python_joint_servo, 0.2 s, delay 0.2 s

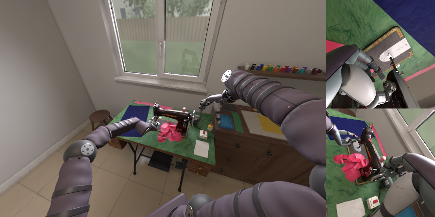R joints 26 -22 -3 108 2 54 -36, 356 -491 363, 0 0 -100, 100 0 0, 114, tips 15 -24 137, 21 109 141, 4 109 141, -13 110 136, -28 111 118. L joints -15 70 22 66 116 -11 26, 720 -299 126, 71 -71 0, 4 5 100, 10, tips 15 -23 140, 15 -61 141, 7 -35 77, -9 -33 66, -22 -32 61. Torso joints 457. Camera 51 -42 757, 72 -37 -59, -45 -89 0
right.servo_j([0.447, -0.391, -0.050, 1.878, 0.037, 0.935, -0.629])
right.gripper.move(0.114)
right.move_thumb(0.015, -0.024, 0.137)
right.move_index(0.021, 0.109, 0.141)
right.move_middle(0.004, 0.109, 0.141)
right.move_ring(-0.013, 0.110, 0.136)
right.move_little(-0.028, 0.111, 0.118)
left.servo_j([-0.268, 1.221, 0.389, 1.158, 2.032, -0.192, 0.451])
left.gripper.move(0.010)
left.move_thumb(0.015, -0.023, 0.140)
left.move_index(0.015, -0.061, 0.141)
left.move_middle(0.007, -0.035, 0.077)
left.move_ring(-0.009, -0.033, 0.066)
left.move_little(-0.022, -0.032, 0.061)
torso.move(0.457)

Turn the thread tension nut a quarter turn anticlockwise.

left.servo_j([-0.413, 1.044, 0.111, 1.402, 1.973, -0.005, 0.735])
left.move_middle(0.006, -0.035, 0.080)
left.move_ring(-0.009, -0.032, 0.070)
left.move_little(-0.022, -0.032, 0.062)
